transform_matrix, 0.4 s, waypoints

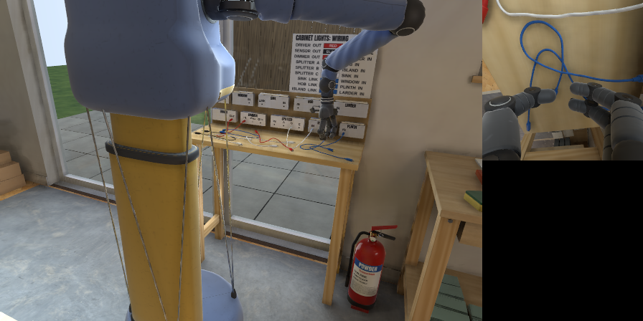R 594 -495 900, -4 -11 -99, 96 -26 -1, 21, tips 0 -22 159, 15 21 160, -15 21 160. Camera -963 -661 1377, 86 34 -37, 38 -93 1
matrix: 0.260 0.965 -0.039 0.594 0.959 -0.262 -0.106 -0.495 -0.112 -0.010 -0.994 0.900; gripper: 0.021; thumb: 0.000 -0.022 0.159; index: 0.015 0.021 0.160; middle: -0.015 0.021 0.160

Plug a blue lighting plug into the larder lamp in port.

matrix: 0.479 0.875 -0.062 0.581 0.871 -0.483 -0.088 -0.499 -0.107 -0.012 -0.994 0.880; middle: -0.015 0.022 0.160
